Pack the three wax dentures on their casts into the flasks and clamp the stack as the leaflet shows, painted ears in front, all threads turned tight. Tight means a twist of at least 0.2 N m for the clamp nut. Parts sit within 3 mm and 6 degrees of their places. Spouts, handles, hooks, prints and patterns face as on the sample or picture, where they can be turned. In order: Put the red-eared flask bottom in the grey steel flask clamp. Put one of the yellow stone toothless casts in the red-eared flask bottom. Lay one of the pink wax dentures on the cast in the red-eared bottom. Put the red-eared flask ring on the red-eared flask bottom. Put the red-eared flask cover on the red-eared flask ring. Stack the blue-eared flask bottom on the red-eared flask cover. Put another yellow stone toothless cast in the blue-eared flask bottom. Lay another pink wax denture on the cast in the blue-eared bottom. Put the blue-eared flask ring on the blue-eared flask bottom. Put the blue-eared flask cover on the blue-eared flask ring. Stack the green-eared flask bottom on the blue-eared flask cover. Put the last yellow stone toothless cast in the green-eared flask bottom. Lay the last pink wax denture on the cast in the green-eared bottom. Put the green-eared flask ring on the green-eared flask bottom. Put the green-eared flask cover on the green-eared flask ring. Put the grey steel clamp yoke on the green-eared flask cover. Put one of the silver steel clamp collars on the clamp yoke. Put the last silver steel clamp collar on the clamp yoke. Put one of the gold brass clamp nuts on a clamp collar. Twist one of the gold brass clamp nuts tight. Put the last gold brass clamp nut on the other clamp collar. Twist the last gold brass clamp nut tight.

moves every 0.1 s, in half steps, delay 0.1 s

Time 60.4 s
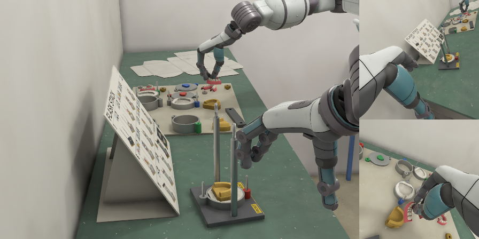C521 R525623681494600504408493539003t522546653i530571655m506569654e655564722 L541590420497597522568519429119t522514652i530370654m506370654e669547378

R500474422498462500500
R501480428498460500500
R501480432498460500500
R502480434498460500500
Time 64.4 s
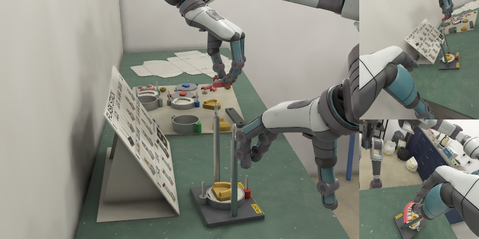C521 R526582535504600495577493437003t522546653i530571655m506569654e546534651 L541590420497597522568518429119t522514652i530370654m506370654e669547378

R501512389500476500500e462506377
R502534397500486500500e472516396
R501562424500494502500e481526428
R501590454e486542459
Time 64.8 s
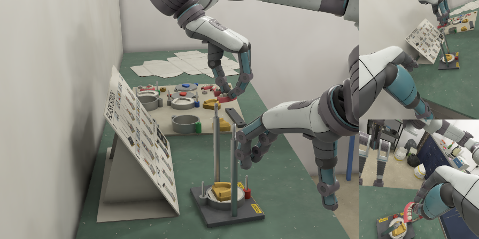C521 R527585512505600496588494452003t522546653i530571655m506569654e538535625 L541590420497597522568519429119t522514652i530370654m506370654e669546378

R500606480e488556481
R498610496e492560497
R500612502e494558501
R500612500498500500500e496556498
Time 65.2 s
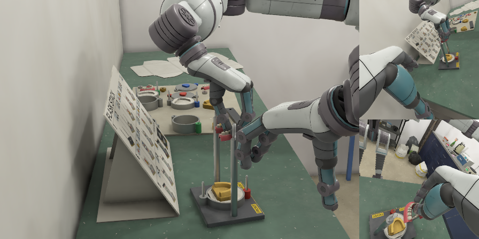C521 R527606505505600497588494453003t522546653i530571655m506569654e535546619 L541590420497597522568519429119t522514652i530370654m506370654e669547378

R500604500e498554498
R500594500e500550500
R500568500e500534498
R502544502
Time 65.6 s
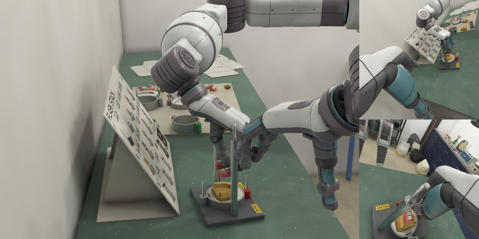C521 R527628505505600496588494453003t522546653i530571655m506569654e535558618 L541590420497597522568519429119t522514652i530370654m506370654e669546378

R500518500
R500504500
hold
hold
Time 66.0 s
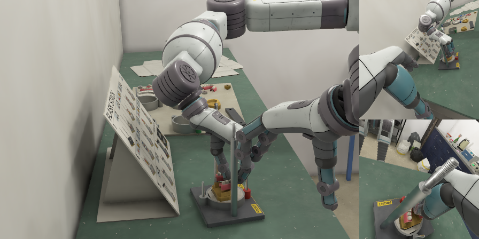C521 R527634505505600496588494453003t522546653i530571655m506569654e535561618 L541590420497597522568519429119t522514652i530370654m506370654e669546378

R498504500500492500500
R496510500502486498500
R496514500502488498500
R498516500
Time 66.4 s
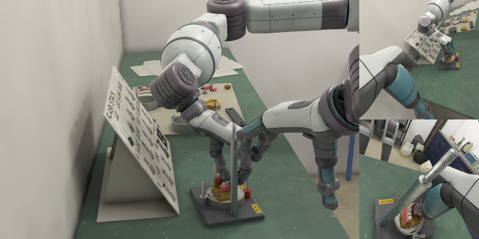C521 R526635505506600497591493458003t522546653i530571655m506569654e534562616 L541590420497597522568519429119t522514652i530370654m506370654e669546378

R500514500
R502512500
hold
R500502500
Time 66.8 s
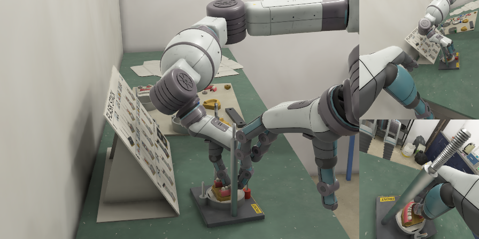C521 R526638506506600497591493459003t522546653i530571655m506569654e534564615 L541590420497597522568519429119t522514652i530370654m506370654e669546378

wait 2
R500500500t500504499i500497499m500498500
R502496500t500501500i500499500m500499500
R500486500t500499500i500501500m500501500e500488502
R498474500e500480504
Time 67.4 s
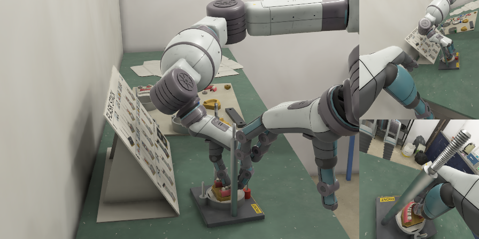C521 R526637505506600497591493459005t522545653i530571655m506569655e534564615 L541590420497597522568519429119t522514652i530370654m506370654e669546378

R498448500t500499500i500501500m500502500e501468506
R500422500t500498500i500503500m500504500e501458508
R500400500t500494500i500506500m500507500e501448506
R502394500t500491500i500509500m500509500e503442506
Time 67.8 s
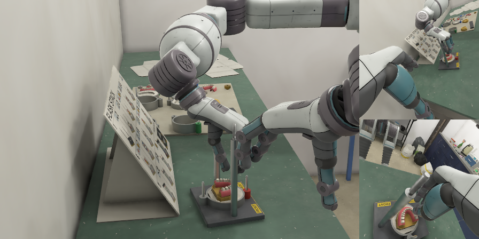C521 R526625505506600497591494459009t522544653i530573655m506573655e534558616 L541590420497597523568519429119t522514652i530370654m506370654e669546378

R500390500t500489500i500510500m500510500e505440506
R500390500t500489500i500511500m500511500e504446500
R500390500t500489500i500511500m500511500e506448501
R500392500t500489500i500511500m500511500e508444499
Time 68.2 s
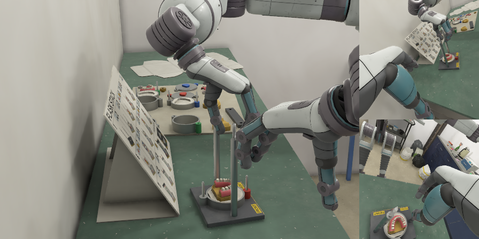C521 R526601505506600497591494459035t522531653i530587655m506586655e535545617 L541590420497597523568519429119t522514652i530370654m506370654e669547378

R497402506t500488500i500511500m500511500e508450501
R492422517t500488500i500511500m500511500e507466507
R476448543500504498500t500489500i500510500m500511500e509478533
R461472570500506498500t500489500i500510500m500510500e511488555
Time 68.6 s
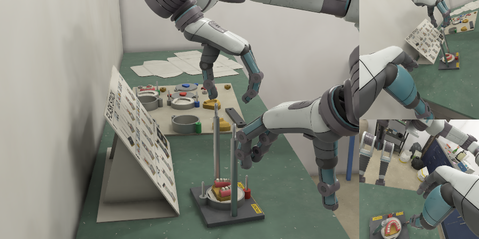C521 R525582508506600497591493459064t522516653i530601655m506600655e537535617 L542590420497597523568519429119t522514652i530370654m506370654e669546378

R453490591502510500500t500489500i500510500m500510500e513500569
R451502599502514500500t500489500i500511500m500510500e515502575
R449506599502520500500t500489500i500511500m500511500e520502580
R451512597502524500500i499506500e522508580
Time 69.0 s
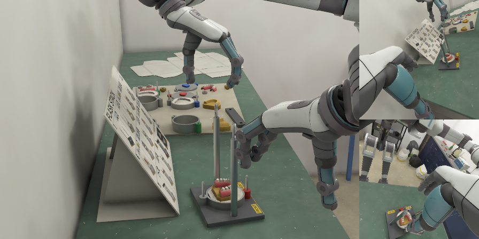C521 R515580527506600497587493451092t521502653i530615655m506614655e540534631 L541590420497597523568519429119t522514652i530370654m506370654e669546378

R451516595502524502500e524512578
R449516595502524502500e528510576
R451528597504526500500e527514570
R451526595502526502500e529512568
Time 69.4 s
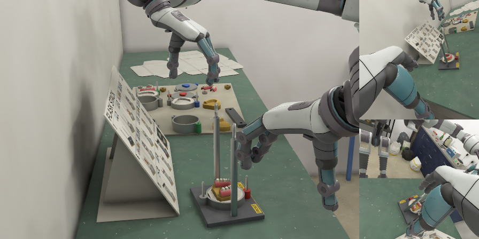C521 R505584548505600497577494436102t521496653i529619655m506619655e545537648 L542590420497597523568519429119t522514652i530370654m506370654e669547378

R453532595502526502500e531514565
R453536593502524502500e528518558
R453530591502524502500e529512553
R453538593502526502500e525518548
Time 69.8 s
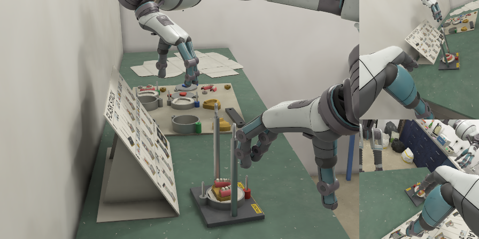C521 R495590568504600497564496423103t521496653i529619655m506619655e551540662 L541590420497597523568519429119t522514652i530370654m506370654e669546378

R451534593502526502500e529516547
R453534593502524502500e528518543
R455536593502524504500e526516540
R453536593502526504500e524516536
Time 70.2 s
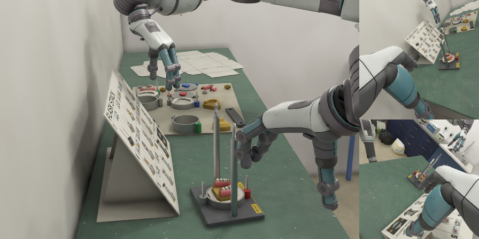C521 R485598588503600498548497412103t521496653i529619655m506619655e556544671 L541590420497597523568519429119t522514652i530370654m506370654e669546378

R453534593502526502500e523516532
R455538591502524502500e516516525
R454540589502524504500e516514523
R456548587502524504500e512520519
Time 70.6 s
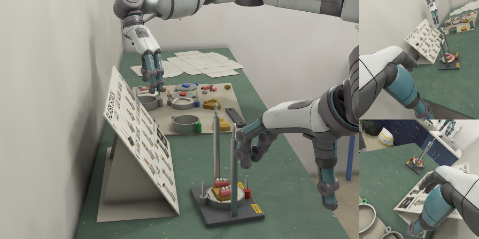C521 R475606608501600499531498405103t521496653i529619655m506619655e561547678 L541590420497597523568519429119t522514652i530370654m506370654e669547378

R460558580502520504500e507526513
R465572570502516502500e503532506
R475580549502512502500e502534504
R485582528e498534498
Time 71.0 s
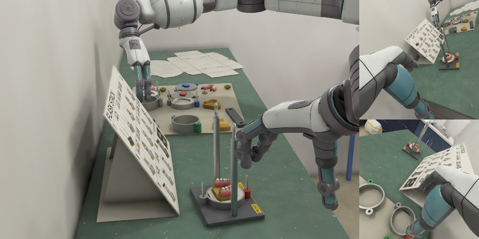C521 R467619624500600499517500402103t521496653i529619655m506619655e563553681 L541590420497597522568519429119t522514652i530370654m506370654e669547378

R495564511500502502500e498526498
R498538500
R502518498
hold
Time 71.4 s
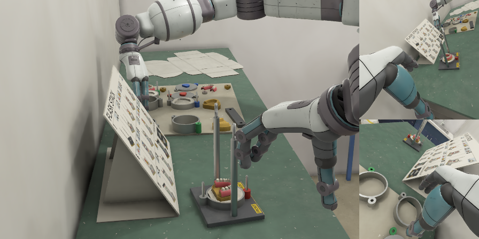C521 R465631626499600500516500401103t521496653i529619655m506619655e562558680 L541590420497597522568519429119t522514652i530370654m506370654e669546378

hold
hold
R498508500t500501500i500499500m500499500
R498518500t500502500
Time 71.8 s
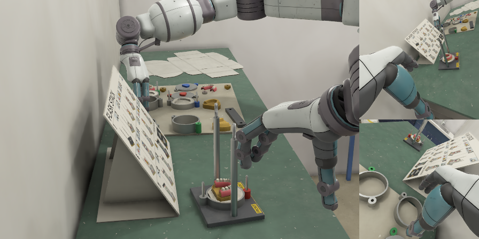C521 R466631626499600500516500401102t521497653i529619655m506619655e562559680 L541590420497597523568519429119t522514652i530370654m506370654e669546378

R500536500t500505501i500497501m500498500
R500548500t500499500i500501500m500500499
R500554500t500502500i500499500m500499500
R498548500t500506500i500497500m500498500e497516494
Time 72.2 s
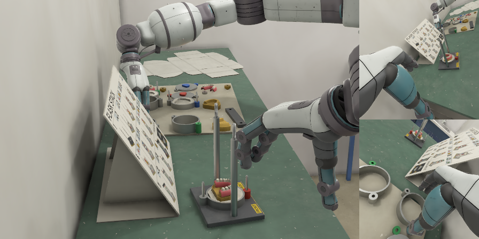C521 R465639626499600500516500401099t521499654i529618655m506618654e562562680 L541590420497597522568519429119t522514652i530370654m506370654e669546378

R500536500t500509501i500494501
R500520500t500498499i500502499m500499500
R500508500t500494499i501503499m500501500
Rt500494499
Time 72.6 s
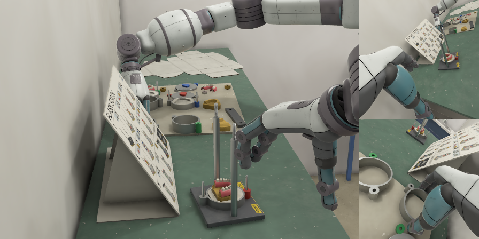C521 R465646626499600500516500401093t522502654i529616655m506616654e561565679 L541590420497597522568519429119t522514652i530370654m506370654e669547378

hold
Rt500499500
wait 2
R500500502
hold
R500500502
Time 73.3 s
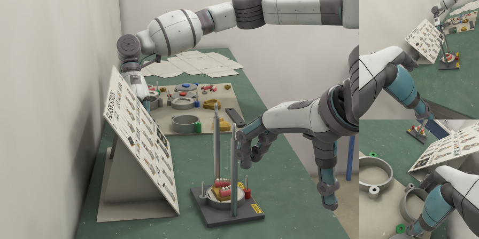C521 R465646626499600500516500401099t521498653i530617654m506617654e561566678 L541590420497597523568519429119t522514652i530370654m506370654e669547378

hold
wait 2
Rt500504500i500496500m500496500
Rt500506500i500494500m500495500
R502500500i500494500m500495500
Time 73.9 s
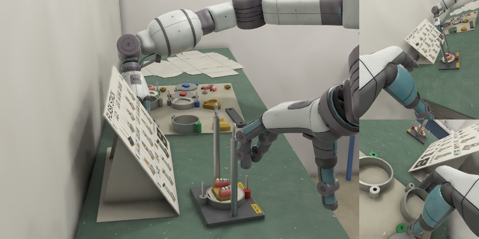C521 R465646626499600500516500401094t522500653i530615654m506615654e561566679 L541590420497597522568519429119t522514652i530370654m506370654e669547378

Rt500505500i499500500m500495500
R500500500t500501500m500495500
Rt500501500i500498500m500499500
Rt500514501i500489501m500496500
Rt501528499i500481500m500492499
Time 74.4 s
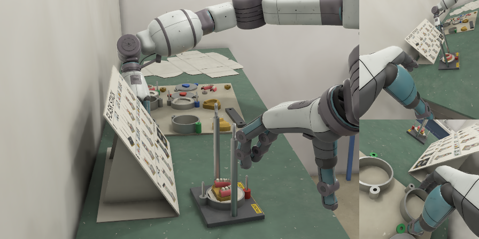C521 R465646626499600500516500401087t522504653i530612654m506611654e561566679 L541590420497597522568519429119t522514652i530370654m506370654e669547378

Rt502537497i500476499m500488499
hold
R500496500t502536496i499476499m500487499
R500488500
R500474500
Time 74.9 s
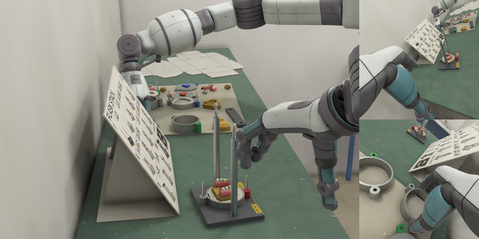C521 R465646626499600500516500401083t522507653i530610655m506610654e561566679 L541590420497597522568519429119t522514652i530370654m506370654e669547378

R500458500
R500454500
R500464500e500478502
R502480500
